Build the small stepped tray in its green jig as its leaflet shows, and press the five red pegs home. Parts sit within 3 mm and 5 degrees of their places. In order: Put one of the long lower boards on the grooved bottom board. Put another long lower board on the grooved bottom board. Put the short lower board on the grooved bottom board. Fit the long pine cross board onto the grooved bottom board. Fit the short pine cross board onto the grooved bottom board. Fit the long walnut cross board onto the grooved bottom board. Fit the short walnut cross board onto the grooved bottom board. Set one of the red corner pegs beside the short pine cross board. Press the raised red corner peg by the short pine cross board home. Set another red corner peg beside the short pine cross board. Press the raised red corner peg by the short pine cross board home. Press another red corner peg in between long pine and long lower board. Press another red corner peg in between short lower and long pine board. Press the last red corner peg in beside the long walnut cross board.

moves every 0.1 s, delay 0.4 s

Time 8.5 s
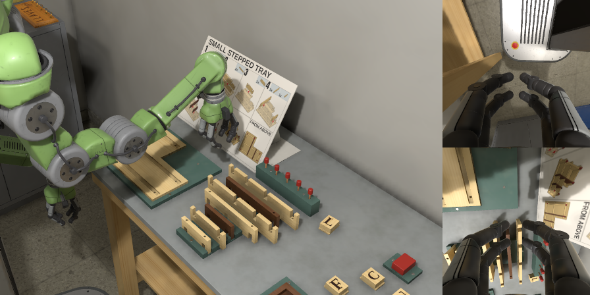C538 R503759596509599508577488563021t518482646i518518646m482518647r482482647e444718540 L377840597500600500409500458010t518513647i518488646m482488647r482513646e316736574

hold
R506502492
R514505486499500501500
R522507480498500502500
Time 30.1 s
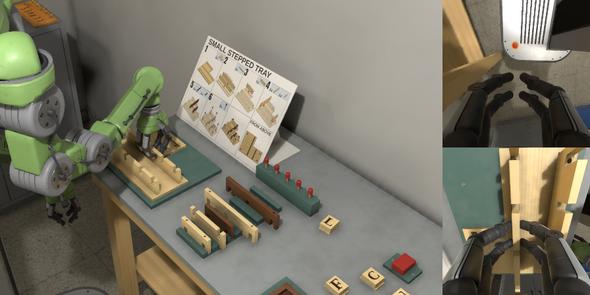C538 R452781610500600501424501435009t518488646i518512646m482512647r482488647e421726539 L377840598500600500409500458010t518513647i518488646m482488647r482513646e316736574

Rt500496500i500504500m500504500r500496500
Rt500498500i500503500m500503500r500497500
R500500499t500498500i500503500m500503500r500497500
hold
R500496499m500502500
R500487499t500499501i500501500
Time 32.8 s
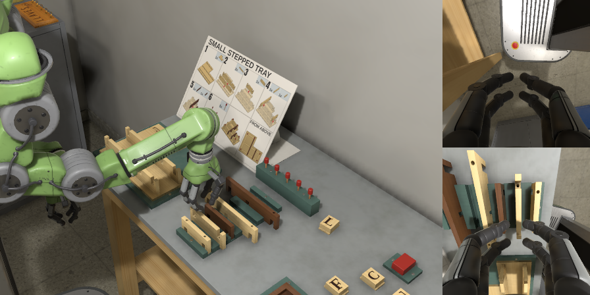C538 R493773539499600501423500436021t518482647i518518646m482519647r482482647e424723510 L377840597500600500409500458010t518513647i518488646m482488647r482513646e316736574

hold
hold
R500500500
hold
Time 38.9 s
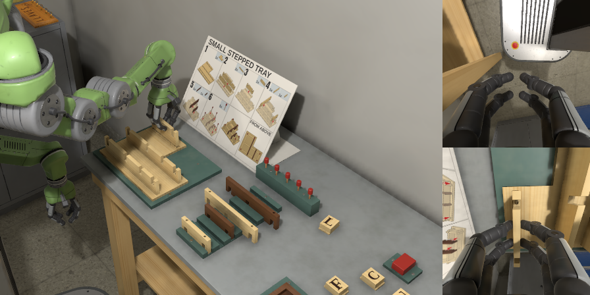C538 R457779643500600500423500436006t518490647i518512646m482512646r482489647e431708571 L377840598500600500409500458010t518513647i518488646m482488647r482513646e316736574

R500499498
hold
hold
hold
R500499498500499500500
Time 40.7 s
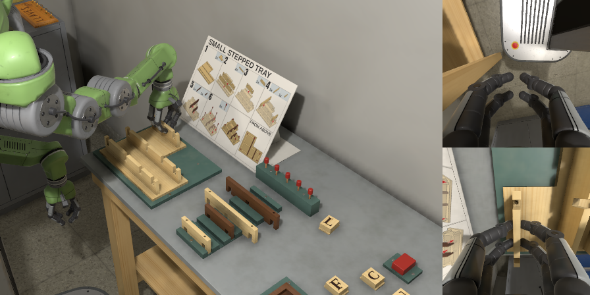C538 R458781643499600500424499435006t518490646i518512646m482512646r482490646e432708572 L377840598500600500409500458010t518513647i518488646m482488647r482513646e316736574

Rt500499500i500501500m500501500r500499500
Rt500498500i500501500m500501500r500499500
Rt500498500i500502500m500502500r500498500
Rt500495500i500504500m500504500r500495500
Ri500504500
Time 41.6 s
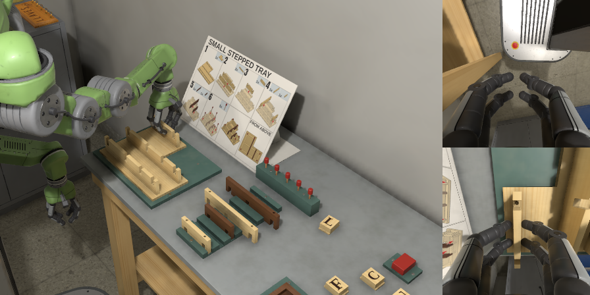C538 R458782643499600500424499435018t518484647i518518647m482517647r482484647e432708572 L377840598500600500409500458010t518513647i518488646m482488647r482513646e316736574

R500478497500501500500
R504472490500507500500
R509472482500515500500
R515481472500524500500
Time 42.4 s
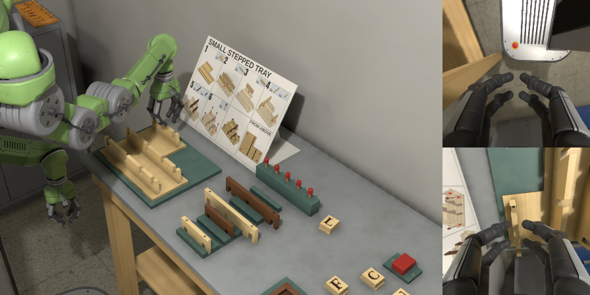C538 R461770637499600501413500450018t518483647i518517647m482518647r482482647e432712565 L377840598500600500409500458010t518513647i518488646m482488647r482513646e316736574

R521500462499534501500
R521500462499534500500
R521501462499534500500
R521501462499534500500
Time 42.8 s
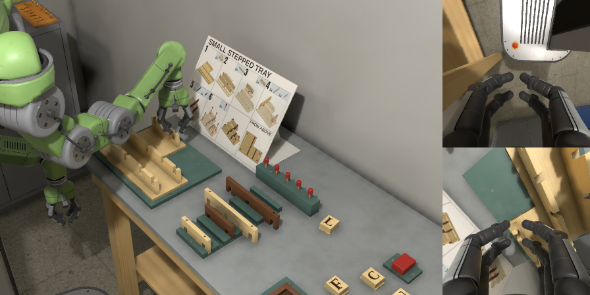C538 R470770622499600501400499496018t518483647i518517647m482518647r482482647e434720555 L377840598500600500409500458010t518513647i518488646m482488647r482513646e316736574

R521500462499534500500
R520500463499533500500
R520500463499533500500
R520500462499533500500
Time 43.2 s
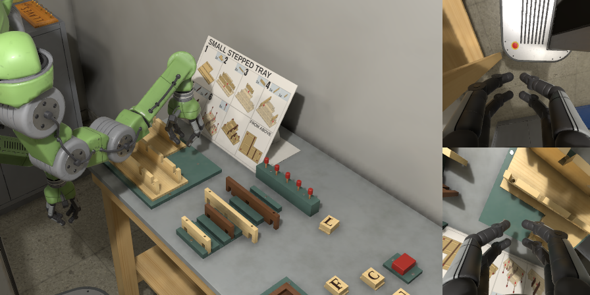C538 R479770607500600501410499543018t518483647i518517647m482518647r482482647e435725545 L377840598500600500409500458010t518513647i518488646m482488647r482513646e316736574

R521500462499533500500
R521500463499533500500
R520500464500533500500
R520500463500533500500
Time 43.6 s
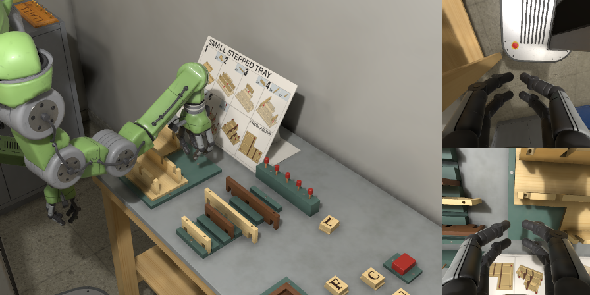C538 R487770592500600501439499579018t518483647i518517647m482518647r482482647e437729537 L377840598500600500409500458010t518513647i518488646m482488647r482513646e316736574

R520500463499533500500e505499485 Le500501500
R520499463499533501500e506496486
R520500463500533500500e507498486
R520499463500533500500e507500487
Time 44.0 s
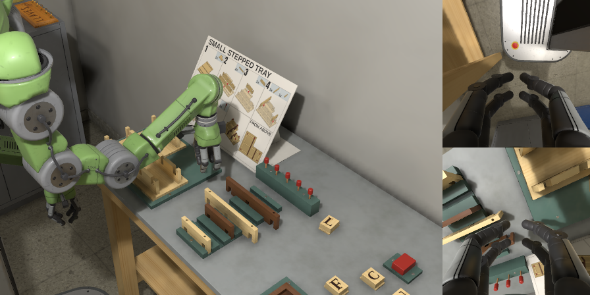C538 R496770577500600501483499599018t518483647i518517647m482518647r482482647e439731530 L377840597500600500409500458010t518513647i518488646m482488647r482513646e316736574

R520500463499533500500e507500487
R520500464499533500500e509499488
R519502465499532500500e508499488
R517508469500528500500
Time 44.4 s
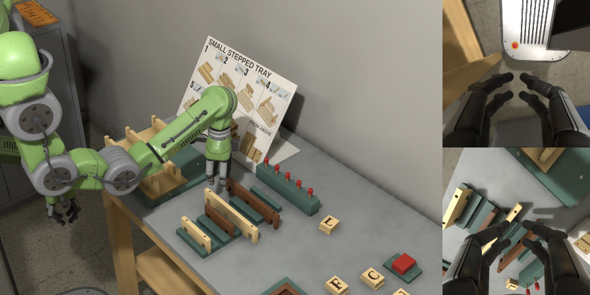C538 R504770563500600501525499597018t518483647i518517647m482518647r482482647e441731525 L377840597500600500409500458010t518513647i518488646m482488647r482513646e316736574

R513516475500522499500
R507521486500512499500
R502521495
R500513500500501500500
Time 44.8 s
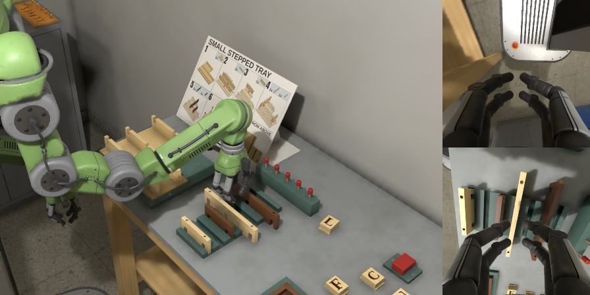C538 R512771549499600500566500575018t518483647i518517647m482518647r482482647e444730520 L377840597500600500409500458010t518513647i518488646m482488647r482513646e316736574

hold
hold
hold
hold
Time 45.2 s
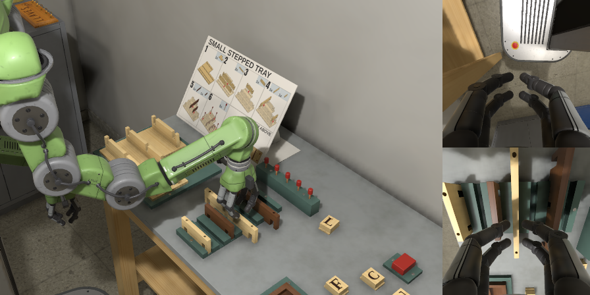C538 R515779544499600500577500564018t518483647i518517647m482518647r482482647e445735517 L377840597500600500409500458010t518513647i518488646m482488647r482513646e316736574

hold
R498500500
hold
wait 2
R499505500
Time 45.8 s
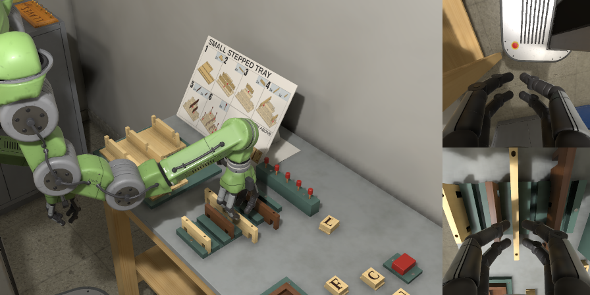C538 R515779544500600500577500564018t518483647i518517647m482518647r482482647e445735517 L377840597500600500409500458010t518513647i518488646m482488647r482513646e316736574

R499510500
R500511500
R500509500500500499500
hold
hold
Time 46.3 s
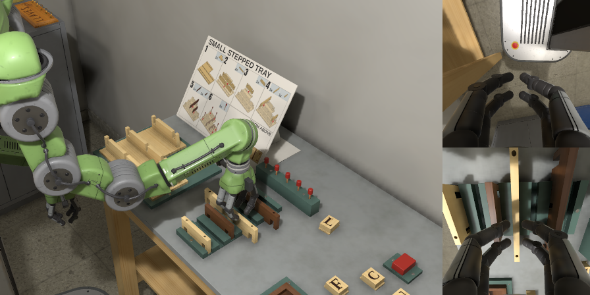C538 R514781544499600500577500564018t518483647i518517647m482518647r482482647e445735517 L377840597500600500409500458010t518513647i518488646m482488647r482513646e316736574

R499499499
hold
Rt500504500i500497500m500496500r500503500
Rt500506500i500495500m500494500r500505500
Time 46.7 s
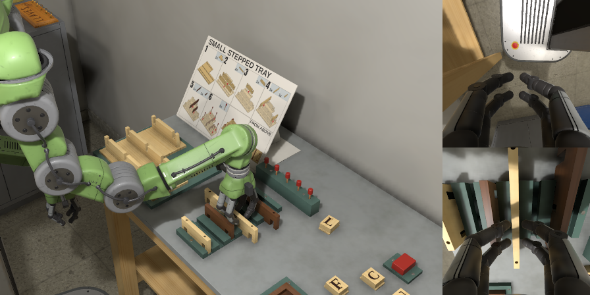C538 R515784544500600500577500564018t518483647i518517647m482518647r482482647e444737517 L377840597500600500409500458010t518513647i518488646m482488647r482513646e316736574

Rt500506500i500495500m500494500r500505500
Rt500506500i500495500m500493500r500506500
Rt500501500i500499500m500498500r500506500
Rt500504498i500495498m500494497r500504498
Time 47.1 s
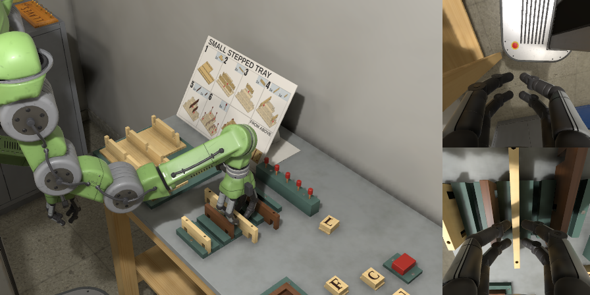C538 R515784544500600500577500564015t518485647i518516647m482516647r482484647e444737517 L377840597500600500409500458010t518513647i518488646m482488647r482513646e316736574

Rt500510495i500486494m500485493r500512494
Rt500516492i500478489m500477488r500520489
R500498500t500517491i500476488m500475487r500523488
R500488500t500517492m500476488r500522489
R499476500
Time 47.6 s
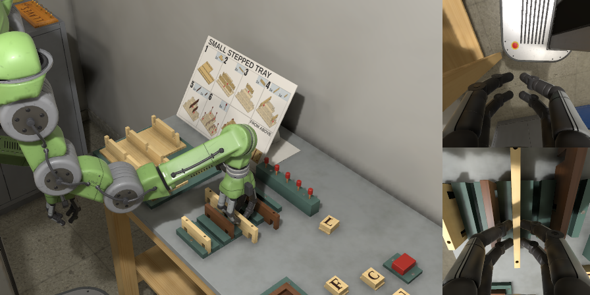C538 R515784544500600500577500564009t518489647i518513647m482513647r482488647e444737517 L377840597500600500409500458010t518513647i518488646m482488647r482513646e316736574

R499464500
R497458502500499500500
R490458512499494501500e499470506 Le500501500
R480465524499489501500e491467508 Le500502500
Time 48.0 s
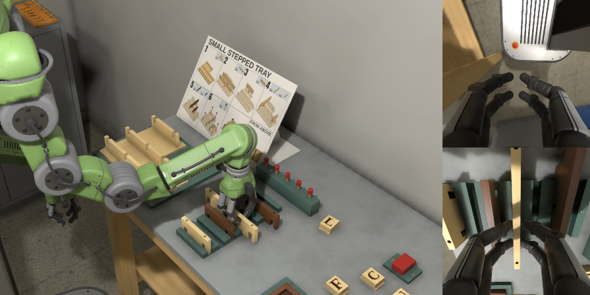C538 R515781544500600500577500564006t518490646i518512646m482511647r482489646e444735517 L377840597500600500409500458010t518513647i518488646m482488647r482513646e316736574

R471479535500484501500e484474510 Le499501500
R466491542500481500500e482485511 Le499500499
R464498545500480501500e484494513
R465499545500480501500e487498514
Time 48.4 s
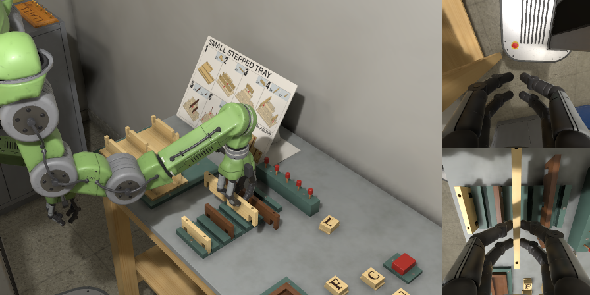C538 R512765547500600500573500568006t518490646i518512646m482511647r482489646e444725520 L377840597500600500409500458010t518513647i518488646m482488647r482513646e316736574

R465500545501480501500e488499514
R465500544501479500500e489499514
R464500544501479501500e490499516
R464499544501480501500e491498519
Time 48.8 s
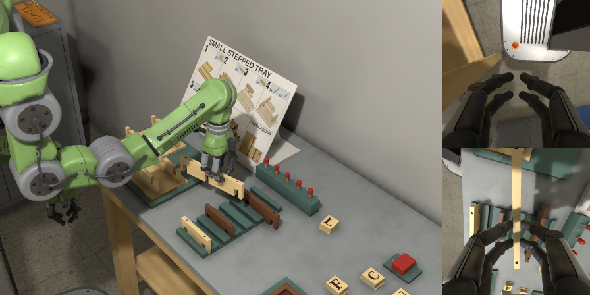C538 R499762564500600499553500585006t518490646i518512646m482511647r482489646e437722525 L377840597500600500409500458010t518513647i518488646m482488647r482513646e316736574

R465499544501480501500e492497520
R465500544500480500500e492496521
R465499544501480500500e492495523
R465499544501480501500e493494524
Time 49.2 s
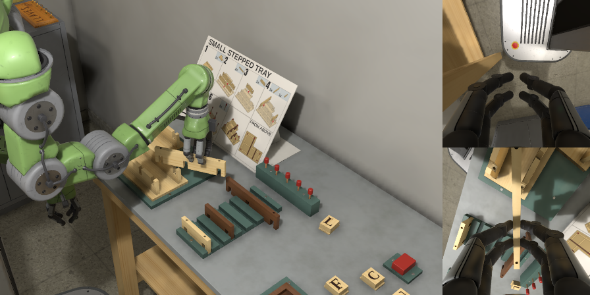C538 R486762580500600500529500596006t518490646i518512646m482511647r482489646e433721529 L377840597500600500409500458010t518513647i518488646m482488647r482513646e316736574

R465499544501479501500e493492524
R465499544501479500500e492492526
R465499544501480500500
R465499544501480501500
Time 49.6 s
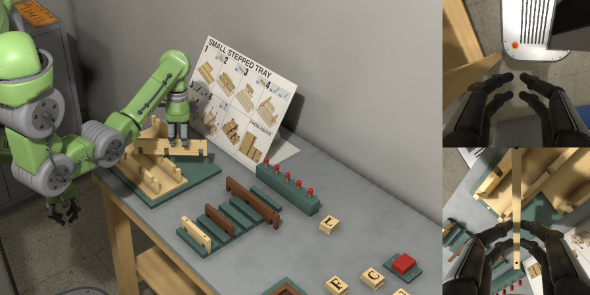C538 R470762602500600499497501600006t518490646i518512646m482511647r482489646e429719541 L377840598500600500409500458010t518513647i518488646m482488647r482513646e316737574

R465498544501480501500
R466499543501480500500
R469501539502482500500
R473503534502484501500
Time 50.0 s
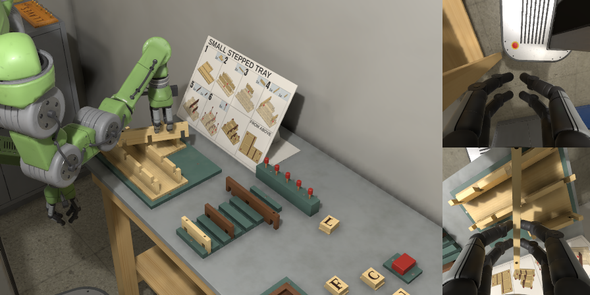C538 R455762620499600499468501595006t518490646i518512646m482511647r482489646e426715553 L377840598500600500409500458010t518513647i518488646m482488647r482513646e316737574

R481508523501488501500
R489511514501493500500
R495509505
R499503501502499500500
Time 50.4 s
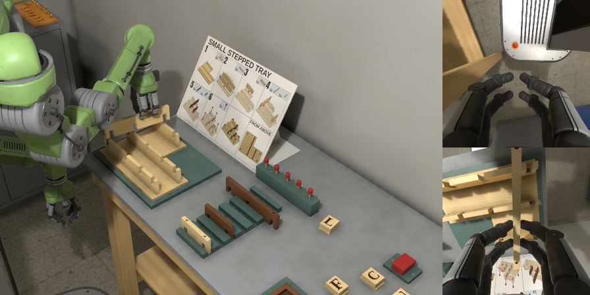C538 R441763638499600498443501582006t518490646i518512646m482511647r482489646e422709566 L377840598500600500409500458010t518513647i518488646m482488647r482513646e316737574

hold
hold
hold
hold
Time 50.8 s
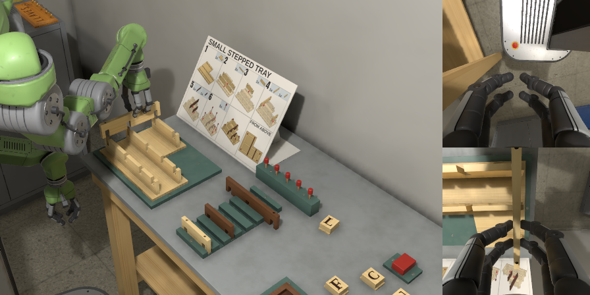C538 R437766643499600498436501577006t518490646i518512646m482511647r482489646e420708569 L377840598500600500409500458010t518513647i518488646m482488647r482513646e316737574

hold
R501500498
hold
hold
hold
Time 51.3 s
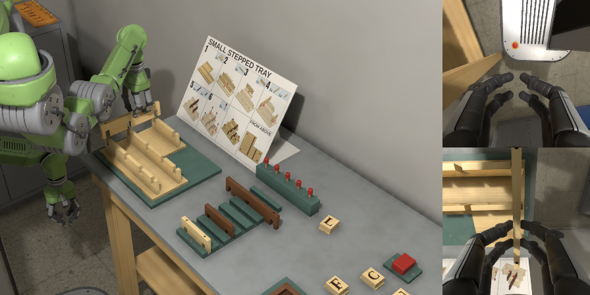C538 R437766643499600499436500576006t518490646i518512646m482511647r482489646e420709569 L377840598500600500409500458010t518513647i518488646m482488647r482513646e316737574

R500501498500499501500
R500503498501498501500
R500508498
R499512498
R500513498
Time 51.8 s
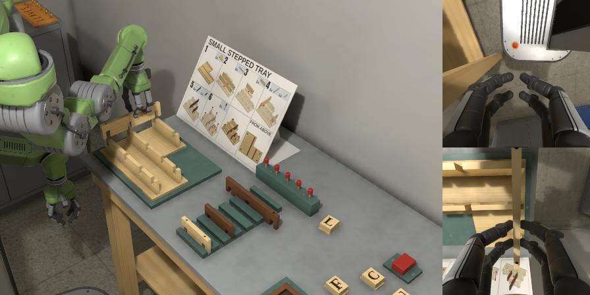C538 R437767643499600500435500576006t518490646i518512646m482511647r482489646e421709568 L377840598500600500409500458010t518513647i518488646m482488647r482513646e316737574

R500510499
R500505499
hold
hold
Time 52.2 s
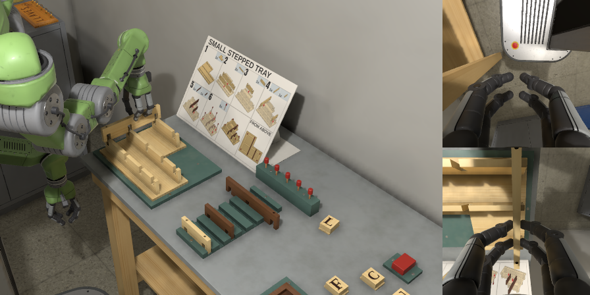C538 R437771643498600500434499575006t518490646i518512646m482511647r482489646e421711568 L377840598500600500409500458010t518513647i518488646m482488647r482513646e316737574

hold
R499500499
R499502499501500500500
R500503499
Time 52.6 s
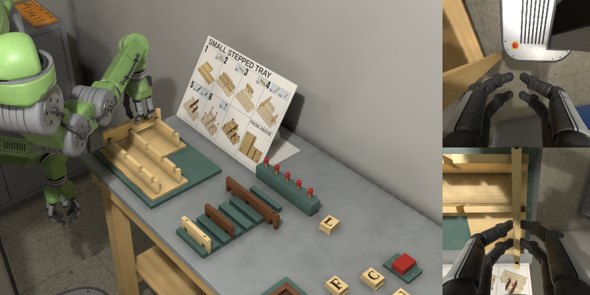C538 R438773643498600500434498575006t518490646i518512646m482511647r482489646e421712568 L377840598500600500409500458010t518513647i518488646m482488647r482513646e316737574

R500504499
R500503499
R499504499
R499505498
R499505498
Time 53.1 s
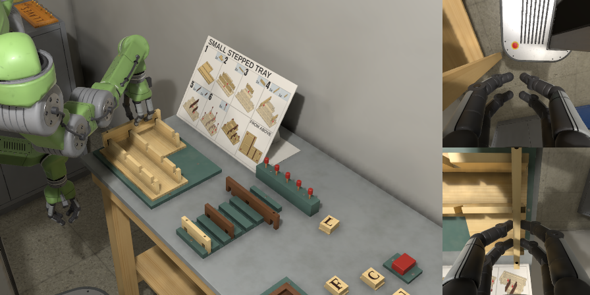C538 R438774643498600501434498575006t518490646i518512646m482511647r482489646e421713567 L377840598500600500409500458010t518513647i518488646m482488647r482513646e316737574

R500504499
R500504499
R500504499
R500505498
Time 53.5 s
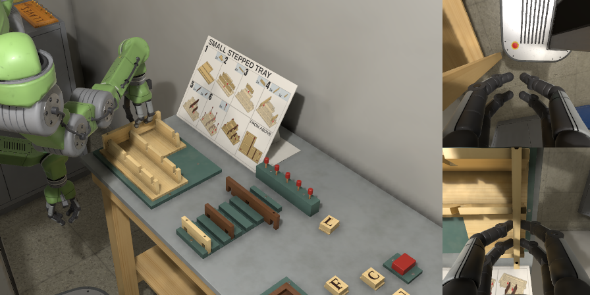C538 R437776643498600501434498575006t518490646i518512646m482511647r482489646e421714567 L377840598500600500409500458010t518513647i518488646m482488647r482513646e316737574

R500504499
R500504499
R499504499t500516493i500476488
R499504498
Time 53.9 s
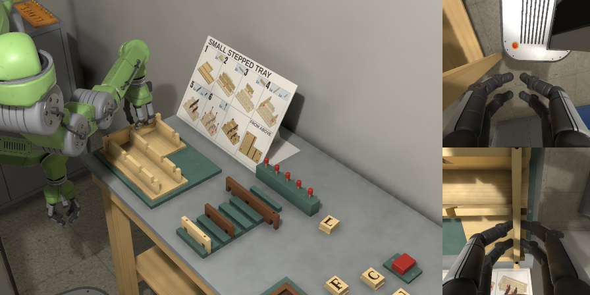C538 R437779643498600501434498575006t518490646i518512646m482511647r482489646e421714567 L377840598500600500409500458010t518513647i518488646m482488647r482513646e316737574

hold
hold
R500501499t500508497i500487495m500488495r500511496
Rt500499500i500499500m500499500r500501500
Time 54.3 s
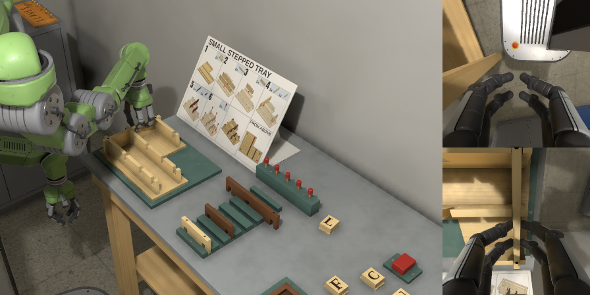C538 R437780643498600501434498575006t519490647i518512646m482511647r482489646e421715567 L377840598500600500409500458010t518513647i518488646m482488647r482513646e316737574

Ri500501500m500501500r500499500
Rt500499500i500502500m500501500r500499500
Rt500498500i500502500m500502500r500498500
Rt500498500i500502500m500502500r500498500
Rt500494500i500505500m500506500r500494500
Ri500504500m500504500r500496500
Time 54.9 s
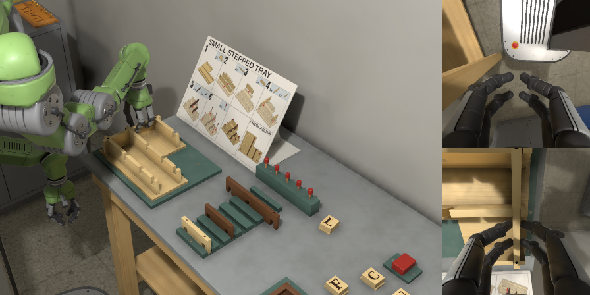C538 R437781643498600501434498575010t519488647i518514647m482513647r482487647e421715567 L377840598500600500409500458010t518513647i518488646m482488647r482513646e316737574

Ri500502500
Rr500499500
R499494499
R499484499
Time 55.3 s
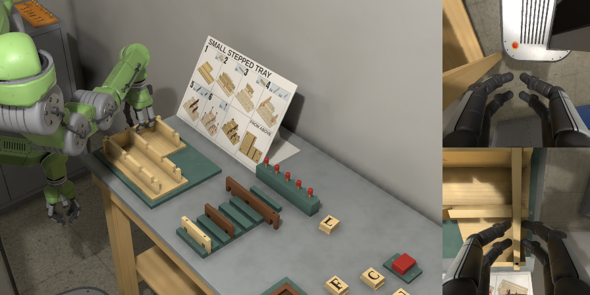C538 R437781643498600501434498575020t519483647i518518647m482518647r482483647e421715567 L377840598500600500409500458010t518513647i518488646m482488647r482513646e316737574

R502476493500498500500
R507473482500494500500
R513478469500489500500
R518488458499484500500
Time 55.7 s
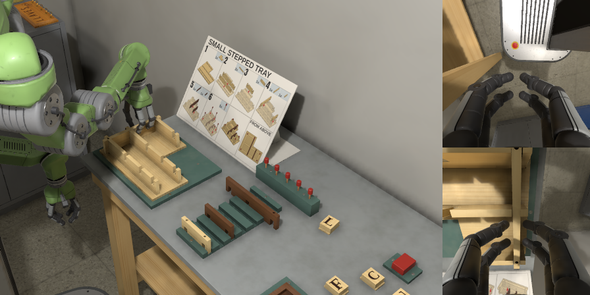C538 R437778643498600501434498575021t519481647i518519647m482518647r482482647e421714567 L377840598500600500409500458010t518513647i518488646m482488647r482513646e316737574

R520496451499481500500
R522500449499481500500
R522500449498481500500
R521500450498480500500
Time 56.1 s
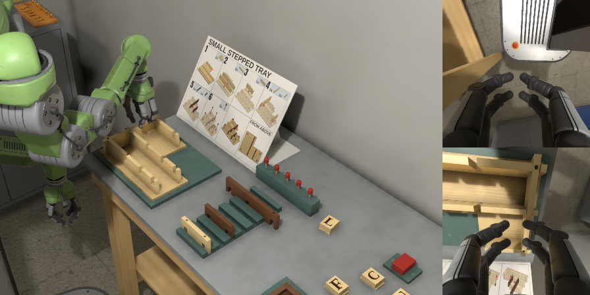C538 R442770632498600502424497565021t519481647i518519647m482518647r482482647e422717558 L377840598500600500409500458010t518513647i518488646m482488647r482513646e316737574

R521500450499480499500
R522501449499480499500
R522501449499480500500
R522501449499480500500
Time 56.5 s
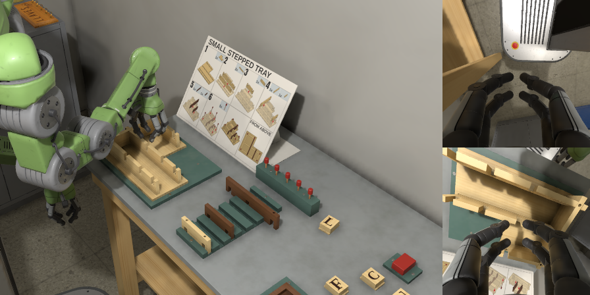C538 R451769612498600501409498542021t519481647i518519647m482518647r482482647e422722542 L377840597500600500409500458010t518513647i518488646m482488647r482513646e316737574

R522501449499481499500
R522501449498481499500
R522500449498480500500
R521500449499480500500e493500477 Le500499500
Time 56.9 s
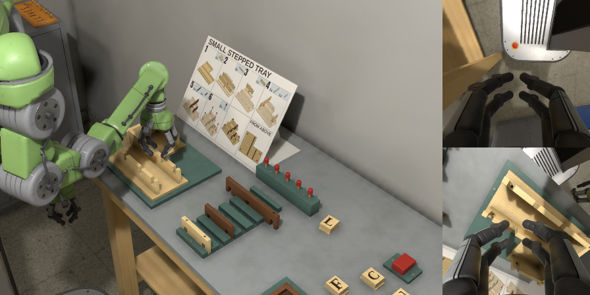C538 R460769592498600501401498515021t519481647i518519647m482518647r482482647e421723527 L377840597500600500409500458010t518513647i518488646m482488647r482513646e316737574

R522501449499480499500e493502479
R522501449499480499500e493503482
R522501449499480500500e494503485
R521501450499481500500e496504488
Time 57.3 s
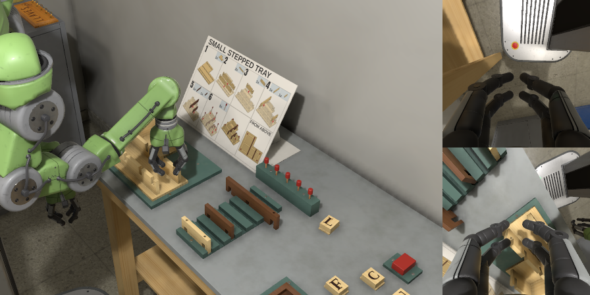C538 R469769571499600501401499487021t519481647i518519647m482518647r482482647e418722516 L377840597500600500409500458010t518513647i518488646m482488647r482513646e316737574

R521501450499481499500e497502490 Le500498501
R522501450499480499500e498501491
R520507455499482500500
R515517463499486500500
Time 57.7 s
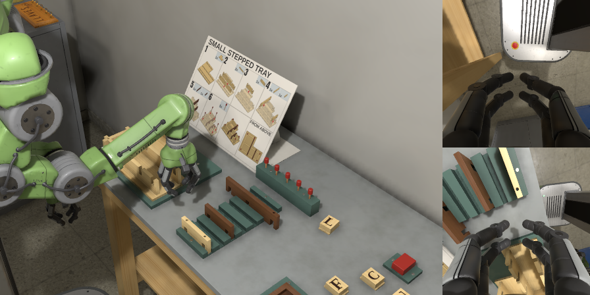C538 R478770550499600501408499460021t519481647i518519647m482518647r482482647e415724509 L377840597500600500409500458010t518513647i518488646m482488647r482513646e316737574

R510522476500491499500
R505523489500496499500
R501517497
R499509500
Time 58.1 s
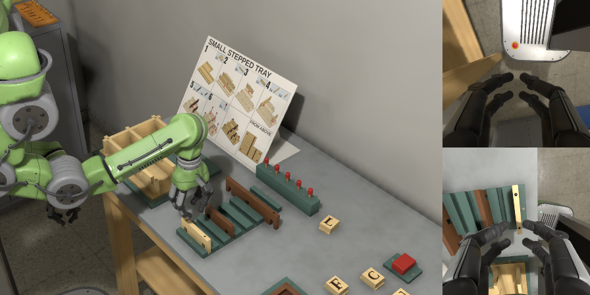C538 R485771534499600500419500441021t519481647i518519647m482518647r482482647e415724507 L377840597500600500409500458010t518513647i518488646m482488647r482513646e316736574

hold
hold
hold
hold
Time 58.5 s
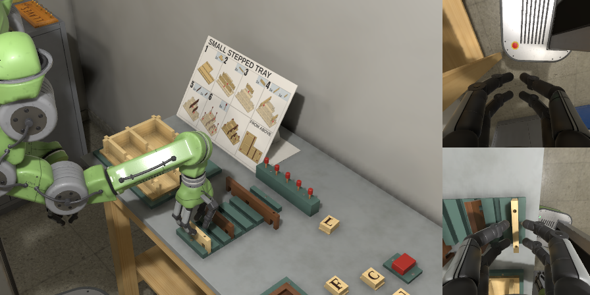C538 R487780530500600500423500436021t519481647i518519647m482518647r482482647e414728506 L377840597500600500409500458010t518513647i518488646m482488647r482513646e316736574

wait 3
R500506500
R500511500
R500512500
R500510501
hold
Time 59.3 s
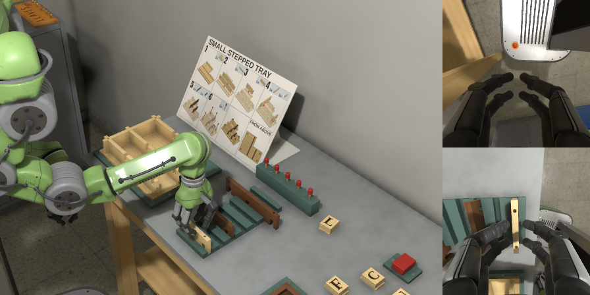C538 R487780530500600500423500436021t519481647i518519647m482518647r482482647e414728506 L377840597500600500409500458010t518513647i518488646m482488647r482513646e316736574

hold
hold
R500500499
Rt500504500i500497500m500496500r500503500
